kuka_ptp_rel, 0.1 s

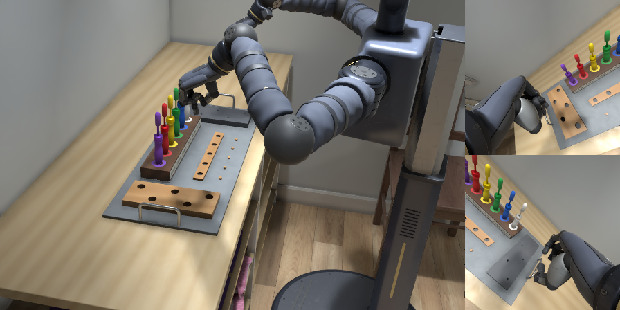R joints 90 56 -79 113 -106 70 -145, 538 -186 228, 0 0 -100, 92 40 0, 11, tips 17 28 106, 18 66 108, 6 44 74, -10 40 66, -21 39 59. L joints 97 82 -72 132 75 -89 60, 431 332 272, 0 0 -100, -98 -20 0, 0, tips 21 -44 80, 17 -46 124, 6 -43 75, -10 -40 66, -22 -39 59. Torso joints 678. Base. Camera -101 1437 854, 31 -81 -50, -92 -39 5

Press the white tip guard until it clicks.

R: PTP_REL {A1 0.06, A2 0.00, A3 0.01, A4 0.15, A5 -0.04, A6 0.08, A7 0.14}
R: GRIP(11.6)
L: PTP_REL {A1 0.03, A2 0.18, A3 0.03, A4 0.09, A5 0.07, A6 0.05, A7 -0.06}
